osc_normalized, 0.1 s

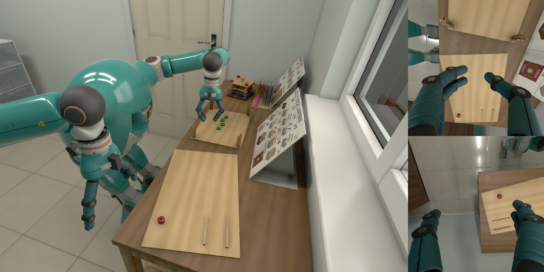R 365 -471 251, 0 0 -100, 0 100 0, 126, tips 0 -75 146, 12 74 147, -12 74 147. L 446 52 197, 0 0 -100, 99 13 0, 30, tips 0 24 145, 12 -23 147, -12 -23 146. Base. Camera 667 -733 666, -24 78 -57, 95 31 3

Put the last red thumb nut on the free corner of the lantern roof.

[0.000, 0.000, 0.000, 0.000, 0.000, 0.000, -1.00, 0.000, 0.000, 0.000, 0.000, 0.000, 0.000, 0.000, 0.000, 0.000, 0.009, -0.134, -0.052, -0.002, -0.001, 0.089, 0.53, 0.000, 0.000, 0.000, 0.000, 0.000, 0.000, 0.000, 0.000, 0.000, 0.000, 0.000, 0.000]
